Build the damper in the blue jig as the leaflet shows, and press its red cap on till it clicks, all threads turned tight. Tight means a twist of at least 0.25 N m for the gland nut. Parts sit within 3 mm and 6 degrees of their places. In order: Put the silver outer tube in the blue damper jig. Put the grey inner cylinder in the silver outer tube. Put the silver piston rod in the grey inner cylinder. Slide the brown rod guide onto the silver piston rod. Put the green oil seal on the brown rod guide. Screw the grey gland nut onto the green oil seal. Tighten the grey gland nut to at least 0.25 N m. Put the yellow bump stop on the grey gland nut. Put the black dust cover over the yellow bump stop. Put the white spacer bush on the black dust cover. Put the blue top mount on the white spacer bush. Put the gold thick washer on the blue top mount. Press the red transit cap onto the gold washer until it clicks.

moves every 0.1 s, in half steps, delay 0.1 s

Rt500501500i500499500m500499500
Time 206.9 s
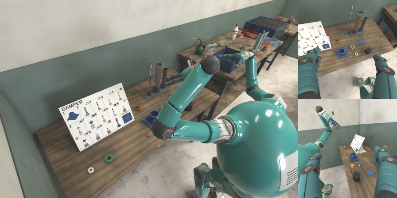C541 R643627502413507452452504588126t500425646i512574647m488574647e718689502 L545613419476573564593498537126t500575645i512426647m488426647e521628352

R499506504500504498500t500509500i500491500m500491500 L499500508500504500500
R493518511501508492500t500512500i500488500m500488500 L498500518502510500500
R486530518500514486500t500511500i500489500m500489500 L496504531502518500500
R481540527500522482500t500508499i500490499m500490499 L495508541502524500500
R478544533499526478500t500507500i500489500m500489500 L496518547502528500500
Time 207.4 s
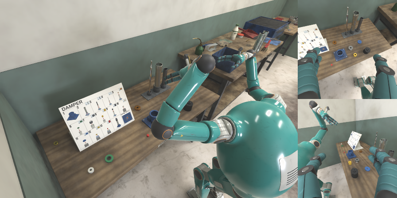C541 R641632505410514460460507591107t500437646i512561647m488561647e720689502 L545613424482572567596498528126t500575645i512426647m488426647e520629352

R475544540501528476500t500506500i500489500m500489500 L496530549504532501500
R469542544501528476500t500506500i500495500m500495500 L495538541504534501500
R466536547501528476500t500507500i500496500m500496500 L494538533504534499500
R464530553499528476500t500499500 L495538527504534499500
R459526560499530476500t500507501i500490500m500490500 L497542523504534499500
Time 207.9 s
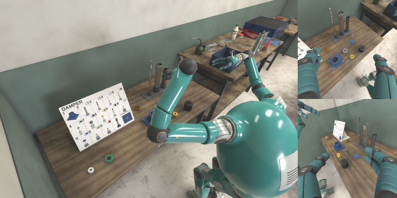C541 R633643517408535484487513598087t500447646i512550647m488550647e726683501 L544622435503570571600498497126t500575645i512426647m488426647e516638354

R454520566501530476500t500503500i500499500m500499500 L497548521504534499500
R451514571501528474500t500505500i500497500m500497500 L497552521504534499500
R453508571501528476500t500501499i500504500m500504500 L497556521504534499500
R454502568501526480500 L496558519504534499500
R463498555500520484500 L498554516502532502500
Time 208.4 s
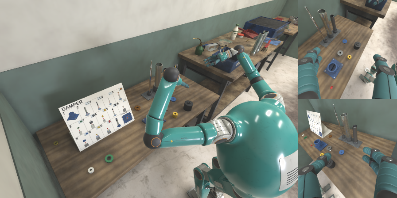C541 R621648537417555507517513598079t500450646i512547647m488547647e719670508 L544636441527568568594499465126t500575645i512426647m488426647e513654357

R471498542500516488500 L498550514502528502500e500536502
R483500524501510492500 L500540512502522500500e500532502
L499528508502514500500e500524502
L499516506502508500500e500514502
L500506502500504500500e500504502
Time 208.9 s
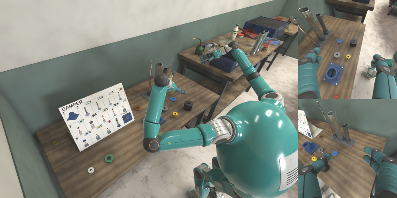C541 R616648545423562515527511596081t500450645i512549647m488549647e710663510 L543648444540567563584500446126t500575645i512426647m488426647e513665358

R500498500
hold
hold
R500494500 L500494500
R500480498e504478498 L500482498e501488506
R500464498502500502500e511456495 L500466498e501476508
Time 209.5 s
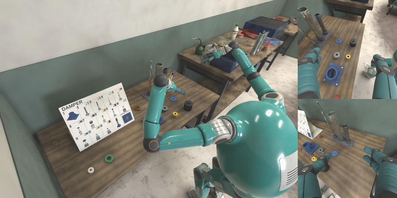C541 R616647545423562515527511596081t500450645i512549647m488549647e710662510 L543647444541567562584500445126t500575645i512426647m488426647e513664359

R502450498e513440492 L500452498502500502500e501462504
R502444498e507436493 L502444500e501452504
R502446498e503440492 L502450500e502454502
R502452500e505444489 L502454498e504456498
R500454498502500500500e506442487 L500454498502500500500e505454495
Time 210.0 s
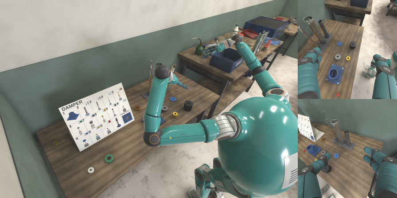C541 R616632544422561516527510596081t500450645i512549647m488549647e712644508 L544633444540567563584501445126t500575645i512426647m488426647e513651360

R500452498e506440487 L500452498e505454493
R500460500e506448487 L502460500e505458495
R500466500e504456485 L502466500e505462495
R500466500e504454483 L500466500e507460493
R500466500e504450481 L500466500e509458493
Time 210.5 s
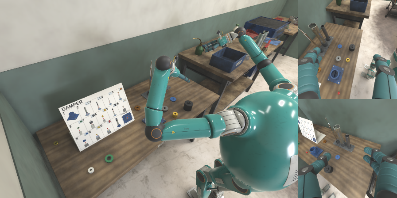C541 R616621544422561516527509596081t500450645i512549647m488549647e713632505 L544622443540566563584502445126t500575645i512426647m488426647e514642359

R500476502498500500500e503452479 L500470502e509460493
R499492504e501460476 L499484504498500500500e511468491
R497512506496500499500e498482486 L497504506496500499500e507486495
R497512504 L497508506
R499514504
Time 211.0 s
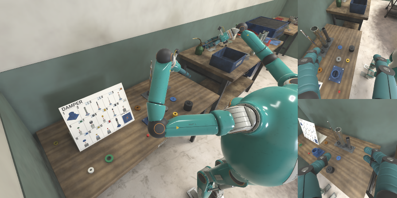C541 R616616544422561515527510596081t500450645i512549647m488549647e714621500 L544616444541567563584501445126t500575645i512426647m488426647e517633357

hold
hold
hold
B500502500
B501506500
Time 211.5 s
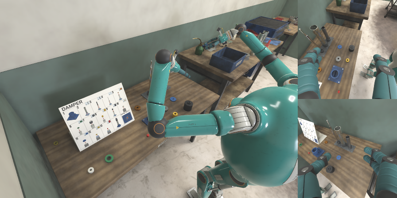C541 R616618545423562515527511596081t500450645i512549647m488549647e713622500 L543618444541567562584500445126t500575645i512426647m488426647e517633357

B502510501
B503514501
L498500498 B504518501
B505522501
B505525501
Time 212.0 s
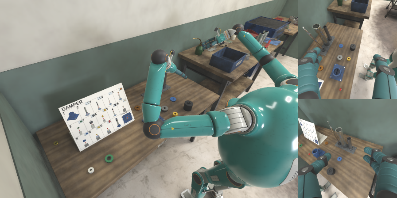C541 R608618543422562514527511596081t500450645i512549647m488549647e705622498 L536617442540567562584500445126t500575645i512426647m488426647e508633354

B506528501
B506530501
B507533502
B507535502
B507536502
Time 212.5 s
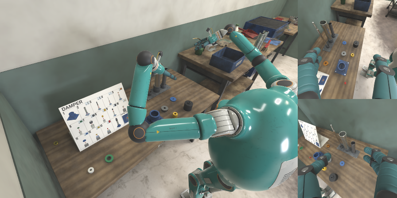C541 R591618538422561514526511596081t500450645i512549647m488549647e687622494 L519617437540567563584500446126t500575645i512426647m488426647e491633349

B508537501
B508537501
B508537502
B508537502
B507536502
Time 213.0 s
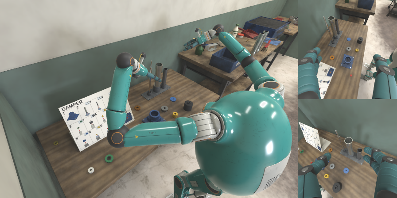C541 R569618532422562514526511596081t500450645i512549647m488549647e666622488 L499618431540567563584500446126t500575645i512426647m488426647e471633342

B507534502
B507532502
B506529501
B505527501
B505524501
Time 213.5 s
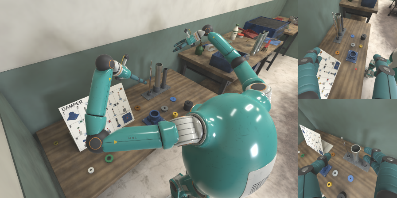C541 R551618527422562513525511596081t500450645i512549647m488549647e648622484 L481618425539567563585500447126t500575645i512426647m488426647e455633337

B504520501
B503516501
B503512500
B502508500
hold
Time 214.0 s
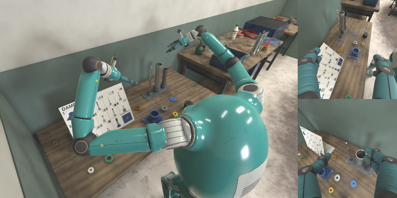C541 R542617524422562513525511596081t500450645i512549647m488549647e641622482 L472617422539567563585500447126t500575645i512426647m488426647e447633334

hold
hold
hold
hold
R491512509499504496500
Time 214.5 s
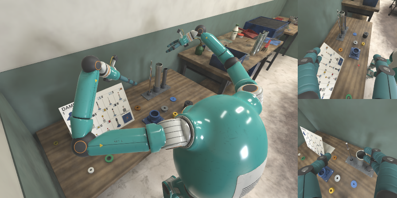C541 R541617524422561513525511596081t500450645i512549647m488549647e640622482 L471617422539567563585500447126t500575645i512426647m488426647e447633334

R486526518499508494500
R479540527501510492500
R472550536500514488500
R465558543500516486500
R463564545502518486500
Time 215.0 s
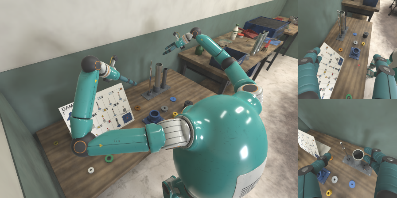C541 R537626530428567519533509594081t500450645i512549647m488549647e634622482 L471617422539567563585500447126t500575645i512426647m488426647e447633334

R465570543502520484500
R469570538502520482500
R477566527500518486500
R486560516501514490500
R495548509501512492500
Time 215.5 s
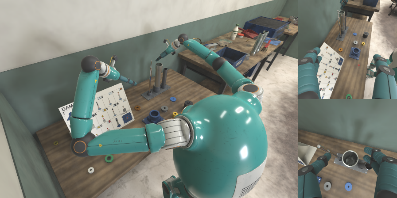C541 R528644541443576530549503587081t500450645i512549647m488549647e620623481 L471617422539567563585500447126t500575645i512426647m488426647e447633334

R498534502501508494500
R498518500501504496500
hold
hold
hold
